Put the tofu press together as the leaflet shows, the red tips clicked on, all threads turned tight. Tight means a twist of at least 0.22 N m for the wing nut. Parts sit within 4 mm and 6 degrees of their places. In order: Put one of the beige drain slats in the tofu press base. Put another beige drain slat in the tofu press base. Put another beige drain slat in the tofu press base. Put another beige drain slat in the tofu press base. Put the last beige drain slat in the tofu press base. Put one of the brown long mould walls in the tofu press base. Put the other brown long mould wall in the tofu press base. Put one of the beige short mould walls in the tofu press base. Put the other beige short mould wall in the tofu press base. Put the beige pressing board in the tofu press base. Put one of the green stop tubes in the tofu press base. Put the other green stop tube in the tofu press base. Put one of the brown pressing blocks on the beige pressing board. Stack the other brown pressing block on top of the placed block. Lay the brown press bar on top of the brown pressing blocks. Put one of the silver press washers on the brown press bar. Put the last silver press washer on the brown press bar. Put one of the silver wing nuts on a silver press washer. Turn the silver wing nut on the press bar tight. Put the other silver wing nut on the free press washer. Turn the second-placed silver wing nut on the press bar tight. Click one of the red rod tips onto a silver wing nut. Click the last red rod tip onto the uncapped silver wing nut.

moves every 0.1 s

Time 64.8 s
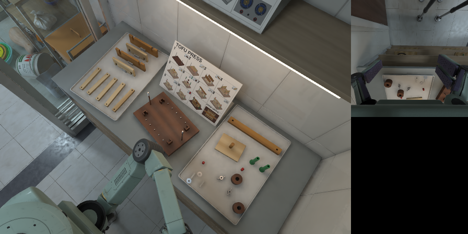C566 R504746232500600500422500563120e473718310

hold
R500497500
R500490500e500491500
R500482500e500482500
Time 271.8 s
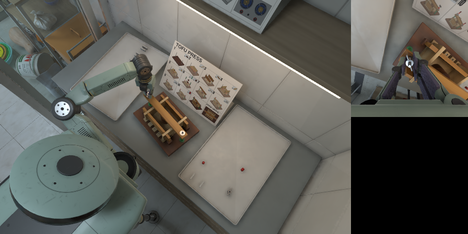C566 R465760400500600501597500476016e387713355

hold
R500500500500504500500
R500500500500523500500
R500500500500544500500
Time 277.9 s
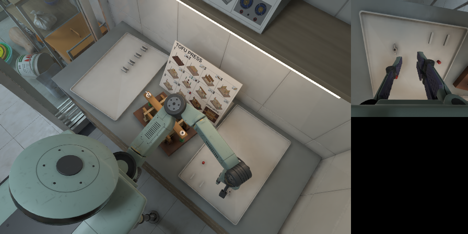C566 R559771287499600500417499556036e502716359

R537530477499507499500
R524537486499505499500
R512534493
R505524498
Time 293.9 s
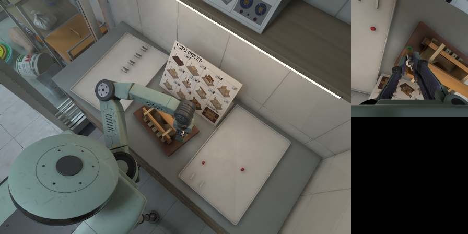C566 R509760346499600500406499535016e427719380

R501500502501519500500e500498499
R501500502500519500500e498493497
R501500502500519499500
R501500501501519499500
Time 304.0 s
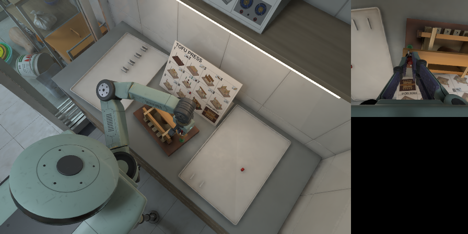C566 R509756346500600500429500571011e428719380

hold
hold
hold
hold
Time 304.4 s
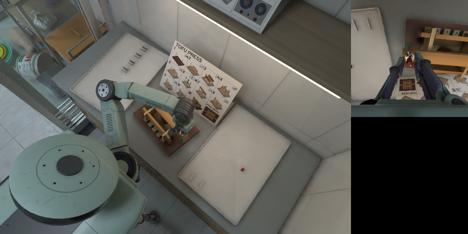C566 R508756346501600500429500571024e428719380

R500495500
R501487500
R506480497500500500508
R514476493500501500500
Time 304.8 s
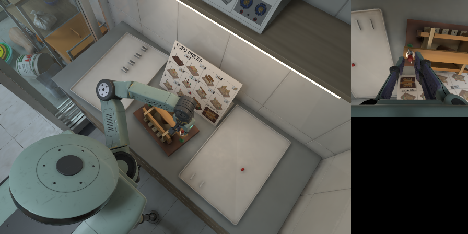C566 R509752346501600500429500571025e430717379

R525487487
R538507480500502500500
R546522475500502500500e549492499
R548526474500502500500e551494496
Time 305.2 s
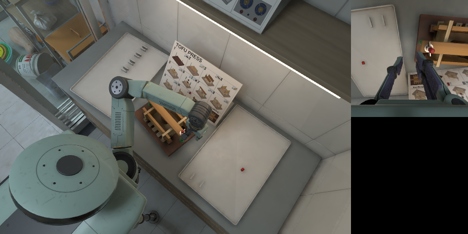C566 R525752338500600500431500573033e447711379

R547525474500502499500
R549526474500502499500
R548525475500502499500
R549526474500502499500
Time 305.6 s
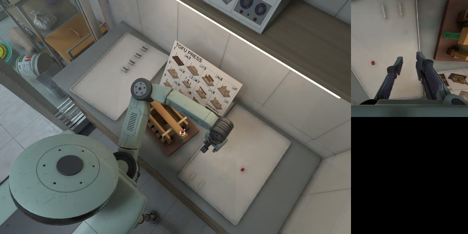C566 R543761329499600500433499574033e470712375

R549526473500502499500
R548525474500502499500
R549526474500502499500
R548526475500502498500
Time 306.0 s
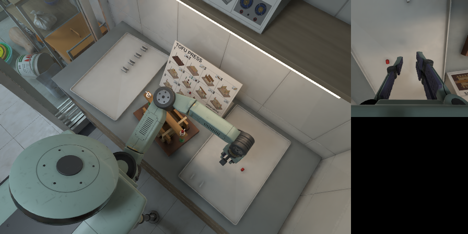C566 R566773316499600500436499577033e493717367

R545525476500502498500
R540523478500502499500
R530521484
R516520492
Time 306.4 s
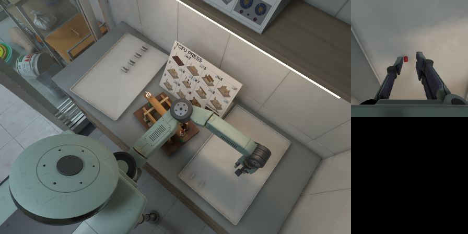C566 R583783307499600500438499578033e508723356

R506515498
R501507500
hold
hold
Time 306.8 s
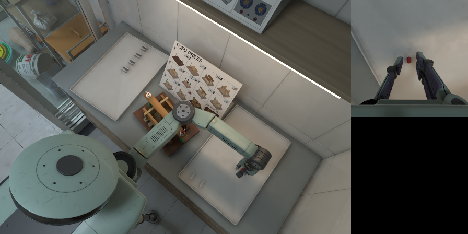C566 R585787306500600500438500578033e509725356

hold
hold
R501508499
R502516499
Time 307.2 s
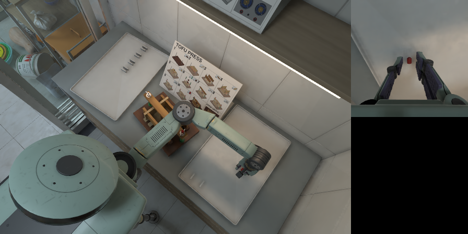C566 R585789306500600500438500578033e509726356

R501519500
R500515500
R500509500
hold
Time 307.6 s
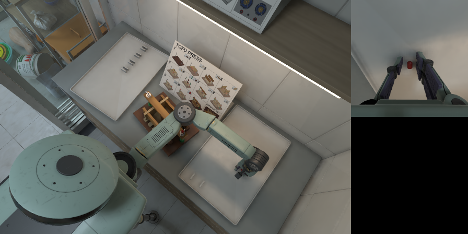C566 R585794306500600500438500578033e510729356

hold
R500501500500500500490
R500501500500500500490
R500501500500500500490
R500501500500499500481
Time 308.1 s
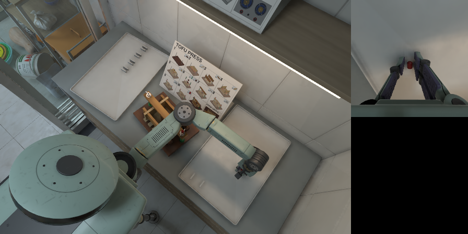C566 R585794306500600500438500578023e510729356

hold
R500500500500500500500
R500500500
hold
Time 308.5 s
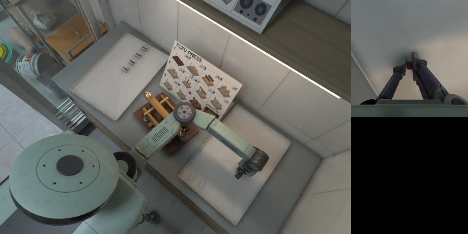C566 R585794306500600500437500578012e510729356

hold
hold
R500490500
R498480502499499500500
R490471509496494501500
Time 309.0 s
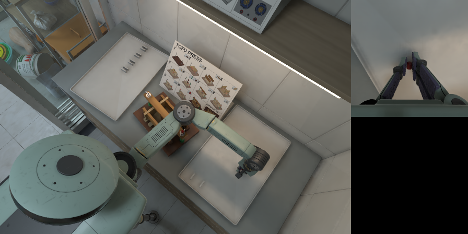C566 R585790306500600500437500577012e509727356

R480468519493489503500
R470472531489484504500
R462480538486480505500
R457485542484477506500
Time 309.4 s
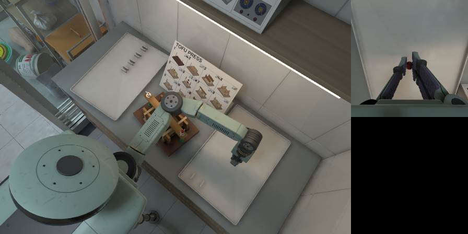C566 R573779318498599485421508561012e494725369

R457486542484478506500e440508534
R457485542483478505500e438510529
R457485541483479505500e436513524
R457485541483479504500e437513518
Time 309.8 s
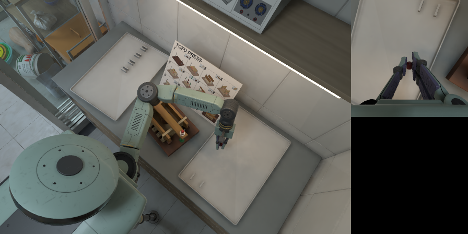C566 R554772336501592460405513529012e467729381

R457486539483480503500
R456485539483480503500
R455484539483481502500
R456485538483482501500
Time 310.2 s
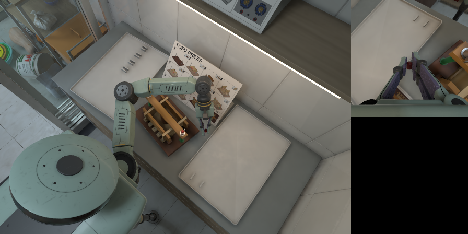C566 R538766351511581443401514500012e439736385

R455485538483482500500e442518493
R453485537483482499500e441519488
R453485535483483497500e445520486
R454485534483484496500e451521482
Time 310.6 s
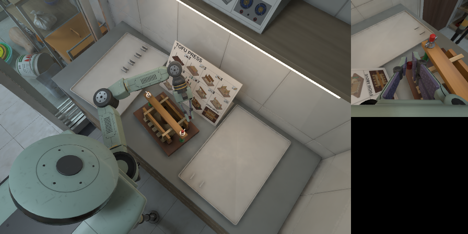C566 R518760367530565430405512470012e414745380

R453484535483484495500e456523480
R452484532483485493500e460525478
R451485531483485491500e463524476
R450485530484486491500e466521475
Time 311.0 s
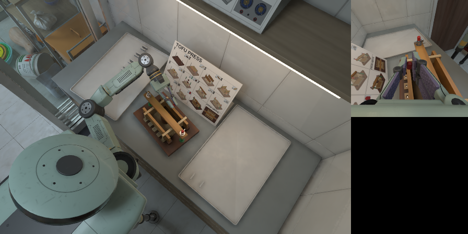C566 R494752383556539427419509443012e396755370

R450484531484486490500e471521475
R450484531483485490500e475519476
R452487529484486491500e479517477
R457498526486487493500e483518479
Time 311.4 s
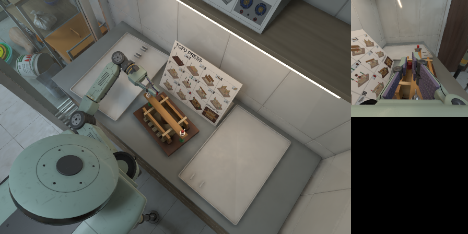C566 R472745396576512436435504424012e384763359

R467510520489490494500e489518484
R482517511493495497500e496516491
R494518504e500512495
R501511500500500500500
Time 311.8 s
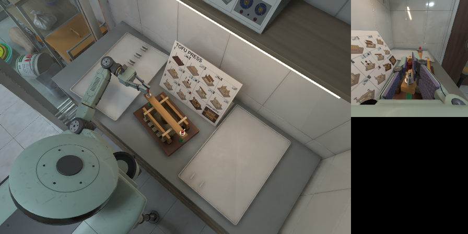C566 R462751401582501442442498418012e381770354

R501504500
hold
R500500500
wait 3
R500501500500500501500
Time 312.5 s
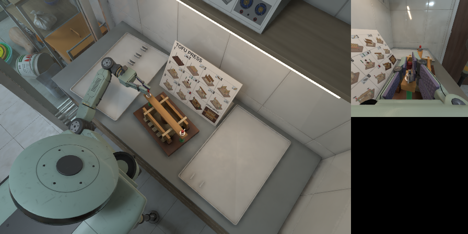C566 R463752401582501442442499418012e381771354

R500503499
R500504499500500501500
R500505499500500501500
R500505500
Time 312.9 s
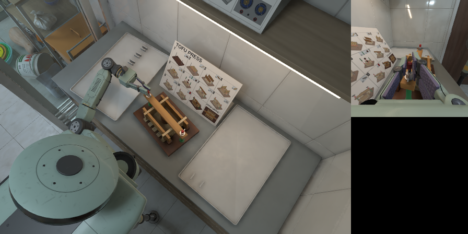C566 R463754401582502442442498418012e381771354

R500505500
R500505500
R500506500
R501508500
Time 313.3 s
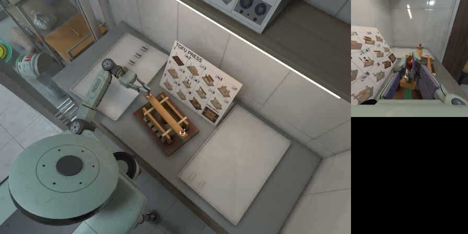C566 R462754401582502442442498418012e381772353

R501509500
hold
R501505500
hold
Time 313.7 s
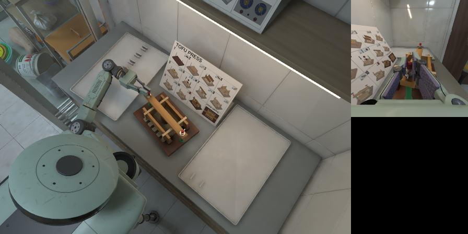C566 R463756401582501442442498418012e381773353

hold
R500503500
R500501500
R500500500
R500499500
R500498500
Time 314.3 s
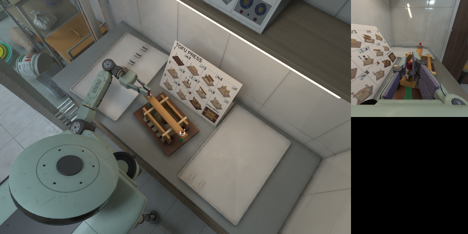C566 R463756401582502442442498418012e381772353

hold
hold
hold
hold
R500500500500500500500
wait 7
R500500500500500500512
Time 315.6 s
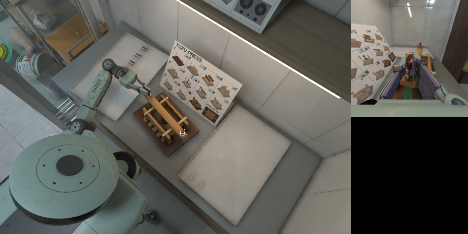C566 R463756401582503442442498418012e381772353

hold
hold
hold
R500498500
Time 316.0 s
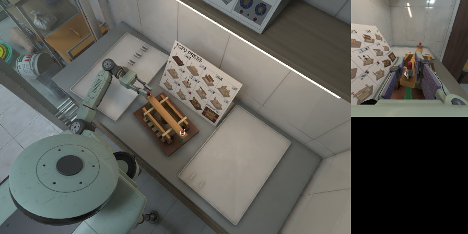C566 R463756401582503442442498418024e381772353

R500488500
R498476502500500500521
R491464507
R483459512e501473510
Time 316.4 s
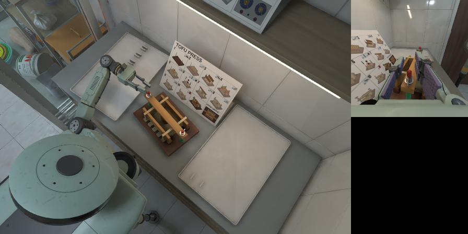C566 R461746402582503442442498418030e381767355

R475460518e503470511
R471466520e506472513
R477477516e507479512
R486486510
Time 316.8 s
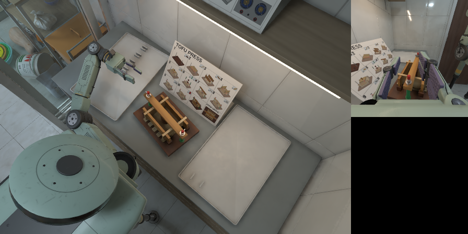C566 R450732410582503442442498418045e383755360

R494493505
hold
hold
hold
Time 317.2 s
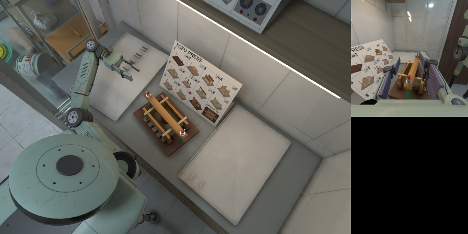C566 R448730411582503442442498418045e384754361

hold
hold
hold
hold
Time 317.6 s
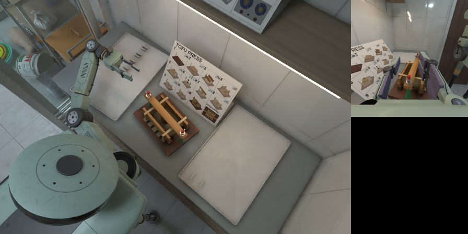C566 R448730411582503442442498418045e384754361

hold
hold
hold
hold
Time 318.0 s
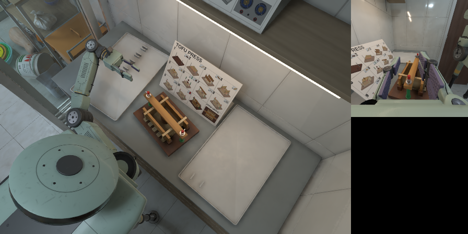C566 R448730411582503442442498418045e384754361

done
